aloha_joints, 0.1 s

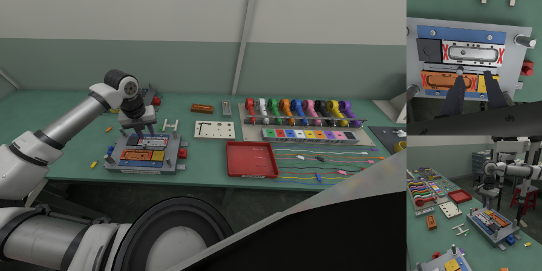R joints -66 93 80 120 83 97 -48, 655 41 131, 1 -1 -100, -13 -99 1, 30. Torso joints 601. Base. Head -22 52. Camera 239 -28 586, 57 -23 -79, -38 -93 0
[-1.148, 1.619, 1.399, 2.092, 1.447, 1.684, -0.830, 0.28, 0.601, 0.000, 0.000, 0.000, -0.385, 0.908]

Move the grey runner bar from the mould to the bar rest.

[-1.211, 1.576, 1.442, 2.086, 1.500, 1.677, -0.491, 0.28, 0.601, 0.000, 0.000, 0.000, -0.386, 0.907]
